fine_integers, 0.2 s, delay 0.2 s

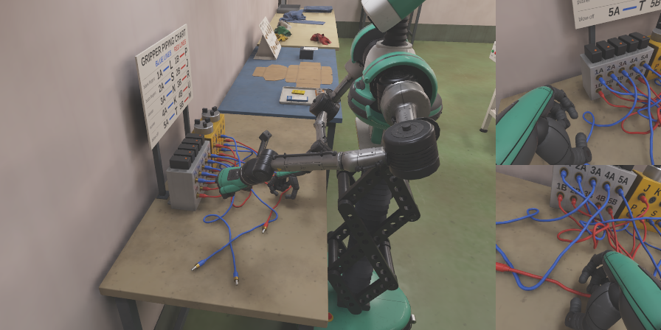R 308 145 28, 10 32 -94, 95 -30 0, 13, tips 17 27 106, 17 67 107, 6 44 74, -10 40 66, -22 39 60. L 432 325 179, 0 -49 -87, -100 2 -1, 13, tips 17 -27 107, 17 -66 108, 7 -44 75, -10 -40 66, -21 -39 60. Base. Camera 231 1203 818, 16 -84 -53, -98 -18 0
30772,14550,2763,-23465,-17258,-4085,1330,1720,2713,10633,1741,6703,10747,644,4385,7404,-1017,4018,6634,-2151,3923,5958,43199,32523,17936,19071,-19579,5148,1302,1709,-2707,10664,1726,-6635,10802,663,-4382,7458,-1023,-4036,6552,-2117,-3897,5987,0,0,0

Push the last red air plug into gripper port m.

31068,14510,2250,-23456,-17251,-4094,1092,1720,3013,10633,1741,6503,10747,656,4367,7358,-1026,3996,6587,-2079,3930,5907,43225,32424,17964,18982,-19651,5134,1356,1721,-2721,10681,1704,-6617,10799,663,-4386,7470,-1032,-4028,6515,-2121,-3930,5925,3,-6,-2
